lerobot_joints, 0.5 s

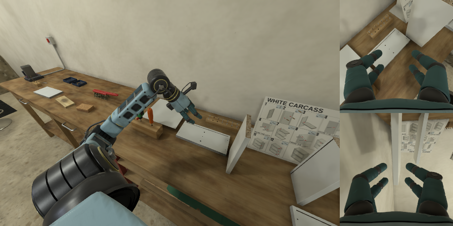R joints -52 26 27 132 -36 12 -17, 416 -348 189, 98 19 0, -19 98 0, 38, tips 19 -27 131, 19 27 131, -19 27 131, -19 -27 131. L joints 12 54 14 125 -110 90 -93, 484 314 271, 58 -29 -76, -49 -87 -4, 60, tips 19 39 131, 19 -37 131, -19 -37 131, -19 37 132. Torso joints 749. Base. Head 47 39. Camera 111 62 622, 54 57 -62, 73 -69 0
{"right_j1.pos": -52.1, "right_j2.pos": 26.3, "right_j3.pos": 27.4, "right_j4.pos": 132.0, "right_j5.pos": -36.4, "right_j6.pos": 12.0, "right_j7.pos": -16.7, "right_grip.pos": 34, "right_thumb_x.pos": 18.5, "right_thumb_y.pos": -26.8, "right_thumb_z.pos": 131.2, "right_index_x.pos": 18.6, "right_index_y.pos": 27.2, "right_index_z.pos": 130.7, "right_middle_x.pos": -18.6, "right_middle_y.pos": 27.3, "right_middle_z.pos": 131.2, "right_ring_x.pos": -18.6, "right_ring_y.pos": -27.0, "right_ring_z.pos": 130.9, "left_j1.pos": 11.9, "left_j2.pos": 53.8, "left_j3.pos": 13.5, "left_j4.pos": 124.6, "left_j5.pos": -109.9, "left_j6.pos": 89.7, "left_j7.pos": -93.4, "left_grip.pos": 53, "left_thumb_x.pos": 18.6, "left_thumb_y.pos": 38.8, "left_thumb_z.pos": 131.3, "left_index_x.pos": 18.6, "left_index_y.pos": -37.0, "left_index_z.pos": 131.3, "left_middle_x.pos": -18.6, "left_middle_y.pos": -36.9, "left_middle_z.pos": 131.4, "left_ring_x.pos": -18.6, "left_ring_y.pos": 37.5, "left_ring_z.pos": 131.7, "t1.pos": 749.4, "forward.pos": 0.0, "left.pos": 0.0, "turn_left.pos": 0.0, "pan.pos": 46.6, "tilt.pos": 38.5}

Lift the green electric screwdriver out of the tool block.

{"right_j1.pos": -52.0, "right_j2.pos": 26.3, "right_j3.pos": 27.3, "right_j4.pos": 131.9, "right_j5.pos": -36.4, "right_j6.pos": 12.0, "right_j7.pos": -16.7, "right_grip.pos": 34, "right_thumb_x.pos": 18.5, "right_thumb_y.pos": -26.8, "right_thumb_z.pos": 131.2, "right_index_x.pos": 18.6, "right_index_y.pos": 26.9, "right_index_z.pos": 131.5, "right_middle_x.pos": -18.6, "right_middle_y.pos": 27.9, "right_middle_z.pos": 131.2, "right_ring_x.pos": -18.6, "right_ring_y.pos": -26.9, "right_ring_z.pos": 130.9, "left_j1.pos": -17.2, "left_j2.pos": 25.7, "left_j3.pos": 54.0, "left_j4.pos": 135.8, "left_j5.pos": -116.5, "left_j6.pos": 80.3, "left_j7.pos": -114.8, "left_grip.pos": 59, "left_thumb_x.pos": 18.6, "left_thumb_y.pos": 41.2, "left_thumb_z.pos": 131.1, "left_index_x.pos": 18.6, "left_index_y.pos": -40.9, "left_index_z.pos": 130.9, "left_middle_x.pos": -18.6, "left_middle_y.pos": -40.8, "left_middle_z.pos": 131.1, "left_ring_x.pos": -18.6, "left_ring_y.pos": 41.3, "left_ring_z.pos": 131.4, "t1.pos": 749.5, "forward.pos": -0.1, "left.pos": -0.1, "turn_left.pos": 0.0, "pan.pos": 46.6, "tilt.pos": 38.5}
